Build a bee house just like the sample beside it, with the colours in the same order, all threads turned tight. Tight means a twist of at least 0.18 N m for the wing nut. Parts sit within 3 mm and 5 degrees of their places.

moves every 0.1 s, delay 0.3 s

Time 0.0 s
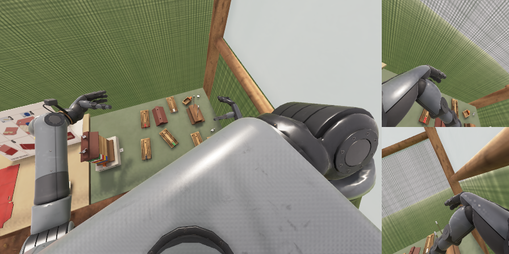C565 R537646345412536533524473593096t517487622i529606624m506607625r482607621e583596231 L401621340580540545556475421096t517513622i529394624m506393625r482393621e409608215

hold
R497498501500500499500
R493494503501500498500
R485489505502500495500
R475483508502500491500
R467477511504500486500
R462473513505500481500
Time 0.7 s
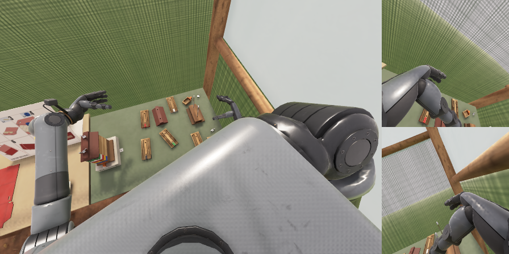C565 R534645346413537533523471593096t517487622i529606624m506607625r482607621e583596231 L401621340580540545556475421096t517513622i529394624m506393625r482393621e409608215

R460471514506500478500
R459471514507500476500
R459472514508500475500
R459472513507500475500
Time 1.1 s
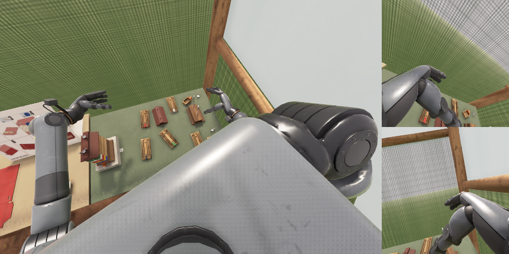C565 R520635351424555536515461591096t517487622i529606623m506607625r482607621e581598231 L401621340580540545556475421096t517513622i529394624m506393625r482393621e409608215

R460472513507500477500
R460472514506500479500e500519561
R463474513505501482500e491518561
R467478511504501487500
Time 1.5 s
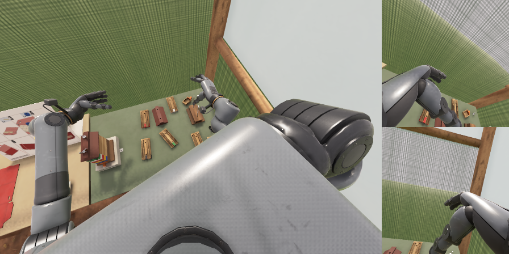C565 R502623357449574543498449586096t517487622i529606623m506607625r482607621e582604243 L401621340580540545556475421096t517513622i529394624m506393625r482393621e409608215

R474483509502500492500
R483488505501500496500
R492493502
hold
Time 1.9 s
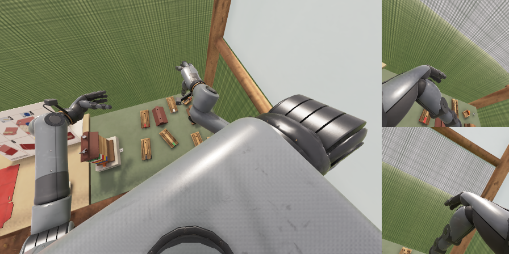C565 R487612363468582549485445582096t517487622i529606623m506607625r482607621e576613270 L401621340580540545556475421096t517513622i529394624m506393625r482393621e409608214

R500500500
hold
hold
B500500503
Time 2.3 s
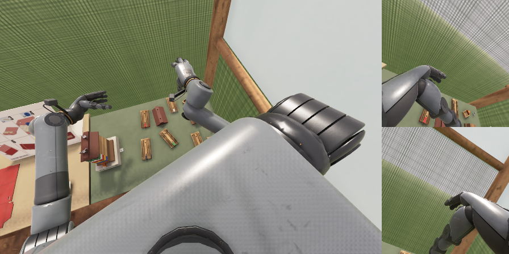C565 R484610364470582549485445582096t517487622i529606623m506607625r482607621e574614274 L401621340580540545556475421096t517513622i529394624m506393625r482393621e409608215

B500500509
B500500520
B500500530
R498499499 L499500498 B500500539
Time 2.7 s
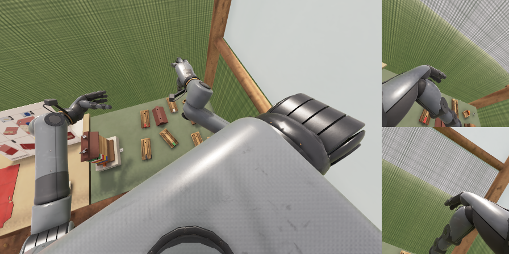C565 R484611364469582549485445582096t517487622i529606623m506607625r482607621e574614273 L401621340580540545556475421096t517513622i529394624m506393625r482393621e409608215

L498500498 B500500547
B500500554
R499500500500499500500 B500500561
B500500566
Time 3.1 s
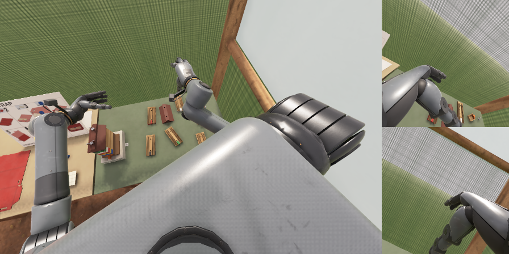C565 R484610364469582549485445582096t517487622i529606623m506607625r482607621e573614273 L401621340580540545556475421096t517513622i529394624m506393625r482393621e409608214

L500500499 B500500572
L499500499 B500500576
B500500579
B500500581
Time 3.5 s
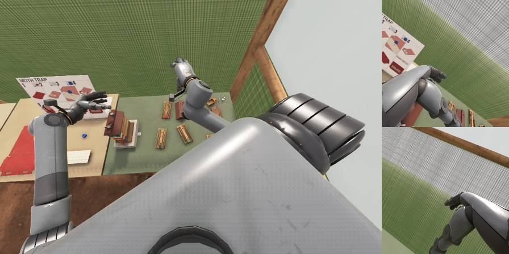C565 R484610364469582549484445582096t517487622i529606623m506607625r482607621e575614272 L401621340580540545556475421096t517513622i529394624m506393625r482393621e408608217

R500500499 B500500582
B500500582
B500500579
B500500576
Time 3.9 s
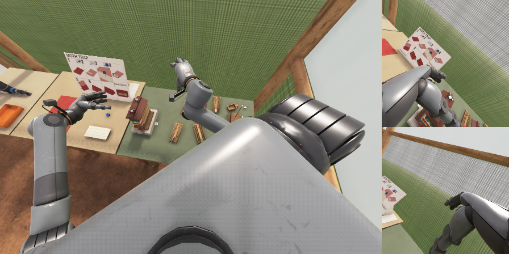C565 R484610364469582549484445582096t517487622i529606623m506607625r482607621e575614272 L401621340580540545556475421096t517513622i529394623m506393625r482393621e408608217

B500500573
B500500568
B500500562
B500500554
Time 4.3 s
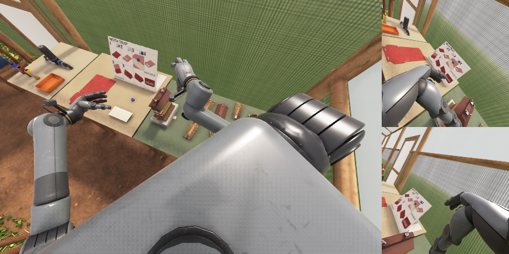C565 R484610364469582549484445582096t517487622i529606623m506607625r482607621e574614274 L401621340580540545556475421096t517513622i529394624m506393625r482393621e409608214

B500500547
L502499501 B500500538
R502500500 B500500530
B500500520
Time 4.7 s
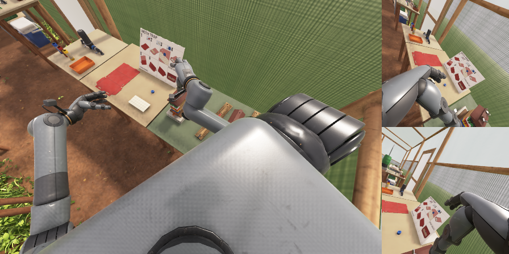C565 R484610364469582549484445582096t517487622i529606623m506607625r482607621e575614273 L401621340580540545556475421096t517513622i529394624m506393625r482393621e409608216

L501500501 B500500511
R501500501 B503500503
B513500500
B528500499
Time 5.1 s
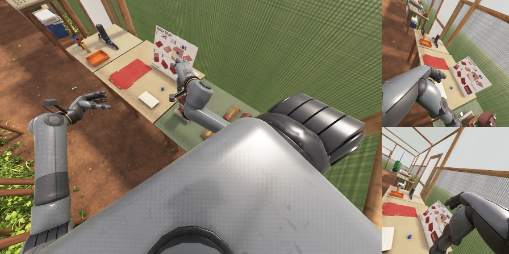C565 R484610364469582549484445582096t517487622i529606623m506607625r482607621e574614273 L401621340580540545556475421096t517513622i529394624m506393625r482393621e409608215

R498502504499501499500 B542500499
B551500499
B555500500
B554500500
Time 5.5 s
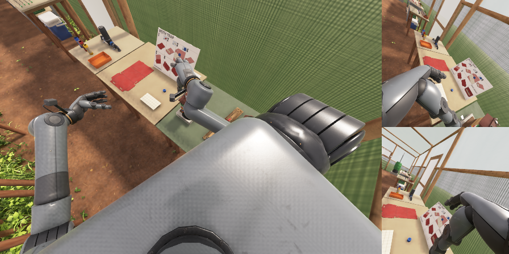C565 R484610364469581549485445582096t517487622i529606623m506607625r482607621e572614276 L400620341580540545557476421096t517513622i529394624m506393625r482393621e407609217

B548500500
B537500500
B522500500
B508500499
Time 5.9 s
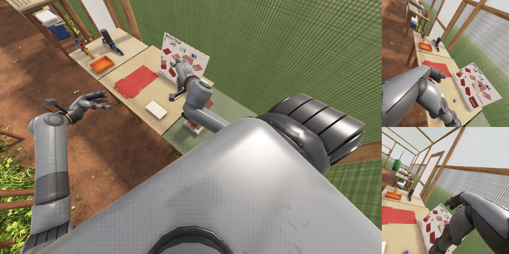C565 R485611363470582548484446583096t517487622i529606623m506607625r482607621e576614270 L401622340580540544556474421096t517513622i529394623m506393625r482393621e411608211

B500500494
B499500485
B499500474
L501501503 B500500464
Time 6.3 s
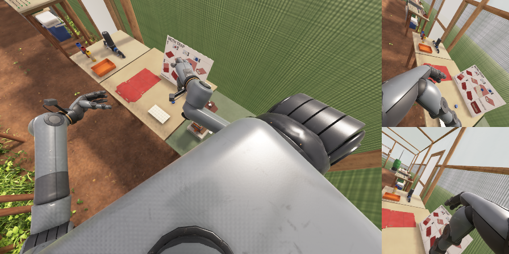C565 R484611364470582548485446583096t517487622i529606623m506607625r482607621e574614273 L401621340580540544556475421096t517513622i529394623m506393625r482393621e409608214

B500500456
R501501502 B501500449
L502499500 B500500443
B500500436
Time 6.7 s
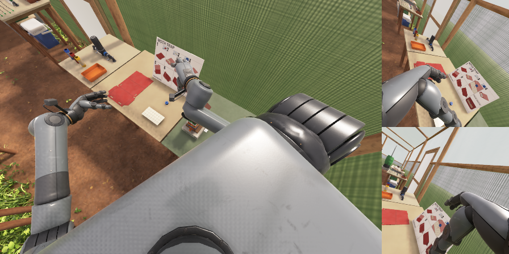C565 R484610364470582549485445582096t517487622i529606623m506607625r482607621e573614275 L401621340580540545556475421096t517513622i529394623m506393625r482393621e409608213

B500500430
B500500426
B500500422
R500500501 L500500501 B500500420
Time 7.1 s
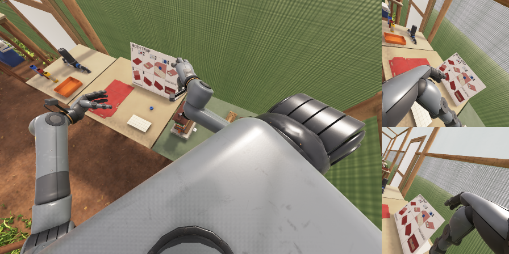C565 R485610364470582549485445582096t517487622i529606623m506607625r482607621e572614276 L401621341580540545556475421096t517513622i529394623m506393625r482393621e409608213

B500500418
B500500418
B500500419
B500500422
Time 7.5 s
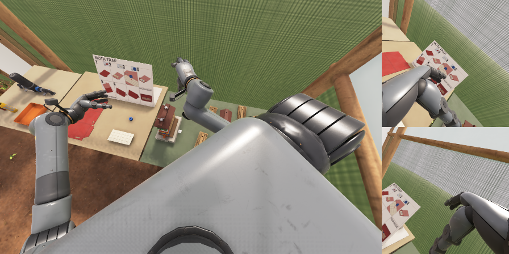C565 R485610364470582549485446582096t517487622i529606623m506607625r482607621e574614273 L402621341580540545556475421096t517513622i529394623m506393625r482393621e409608215

B500500425
B500500429
B500500434
L500500499 B500500441
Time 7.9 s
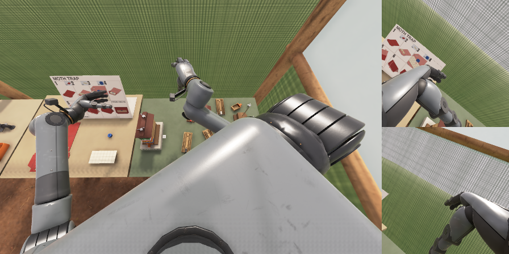C565 R485610364470582549485446582096t517487622i529606623m506607625r482607621e574614273 L401621341580540545556475421096t517513622i529394623m506393625r482393621e409608215

B500500448
B500500456
R499500499 L499500499 B500500464
B500500473
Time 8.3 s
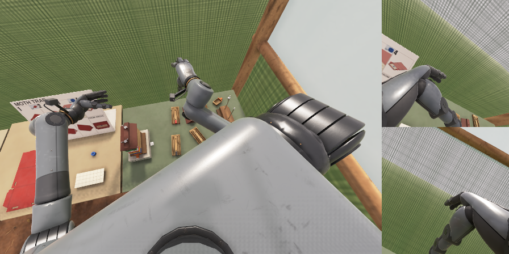C565 R485610364470582549485446582096t517487622i529606623m506607625r482607621e573614275 L401621341580540545556475421096t517513622i529394623m506393625r482393621e409608213

L499500499 B500500483
R498500500 L498500498 B500500492
hold
R499499499
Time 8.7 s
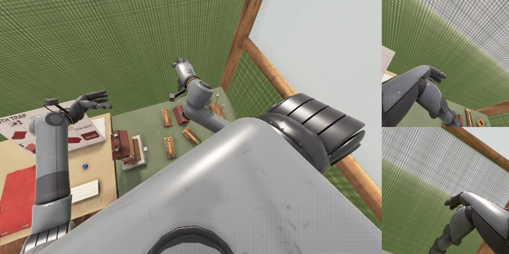C565 R485610364470582549485446582096t517487622i529606623m506607625r482607621e574614273 L401621340580540545556475421096t517513622i529394623m506393625r482393621e409608215

hold
hold
hold
R500501500
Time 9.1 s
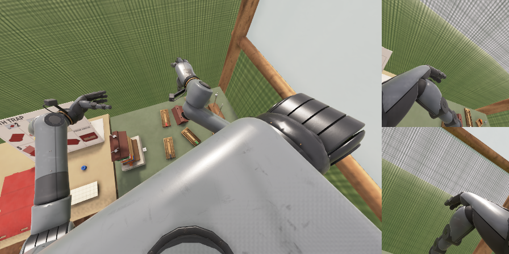C565 R484610364470582549485445582096t517487622i529606623m506607625r482607621e574614274 L401621340580540545556475421096t517513622i529394623m506393625r482393621e409608215

R500504500e500505500 L500504500e500505500
R500511500e500511500 L500511500e500511500
R500517500e500517500 L500518500e500517500
R500522500e500520499 L500523500e501520500
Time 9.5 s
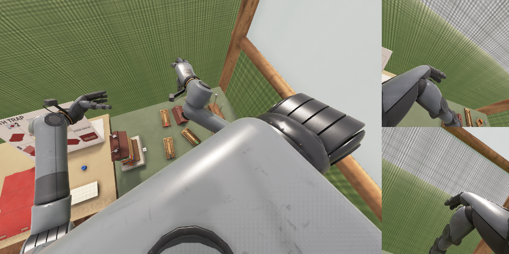C565 R484611364470582549485445582096t517487622i529606623m506607625r482607621e573614274 L401621340580540545556475421096t517513622i529394623m506393625r482393621e409608215

R500526500e500521497 L500526500e501522500
R500523500e500521499 L500523500e500521500
R500521500e500521500 L500521500e500521500
R500520500e500521500 L500520500e500521500
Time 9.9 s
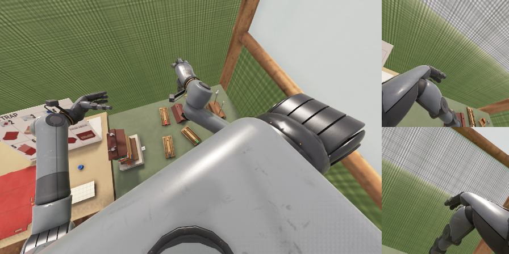C565 R484612364470582549485445582096t517487622i529606623m506607625r482607621e574614273 L401623340580540545556475421096t517513622i529394623m506393625r482393621e409609215

R500520500e500520500 L500520500e500521500
R500520500e500520500 L500519500e500520500
R500519500e500520501 L500519500e500520500
R500520500e500520500 L500520500e500520500
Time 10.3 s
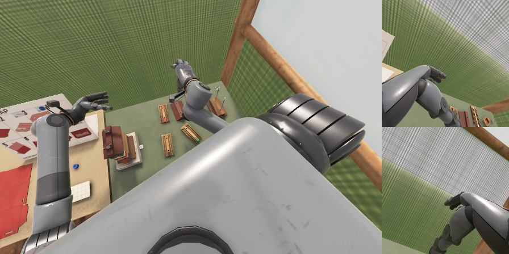C565 R484612364470582549485445582096t517487622i529606623m506607625r482607621e574614273 L401623340580540545556475421096t517513622i529394623m506393625r482393621e409609215

R500519500e500520500 L500519500e500520500
R500520500e500520500 L500519500e500520500
R500519500e500520501 L500519500e500520500
R500515500e500520502 L500515500e499519500
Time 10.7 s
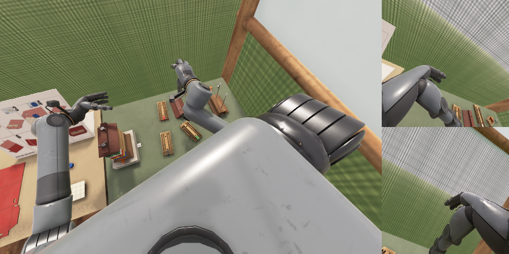C565 R484612364470582549485445582096t517487622i529606623m506607625r482607621e573613273 L401623340580540545556475421096t517513622i529394623m506393625r482393621e409608215

R500508500e500515503 L500509500e498514500
hold
L500500499
hold
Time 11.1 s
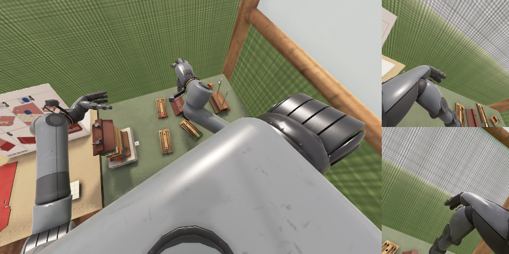C565 R484610364470582549485446582096t517487622i529606623m506607625r482607621e573614274 L401621340580540545556475421096t517513622i529394623m506393625r482393621e409608215

hold
hold
R500501500
Rr501494501
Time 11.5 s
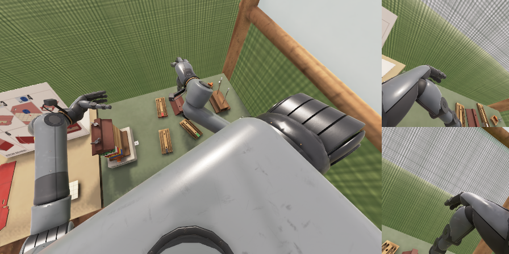C565 R484610364470582549485445582096t517487622i529606623m506607625r482607621e573614274 L401621340580540545556475421096t517513622i529394623m506393625r482393621e409608215

Rr503467498
Rr505439475
Rr504445454
Rr502470451
Rr500492473
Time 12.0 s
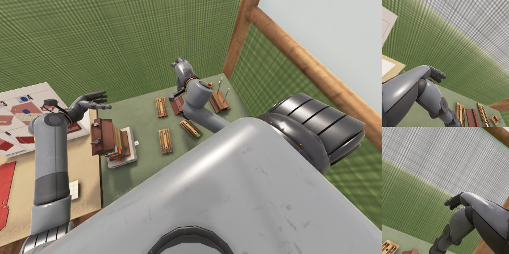C565 R484610364470582549485446582096t517487622i529606623m506607625r485571617e573614274 L401621340580540545556475421096t517513622i529394623m506393625r482393621e409608215

hold
Rr500500495
R502498502
R506495507500499500500
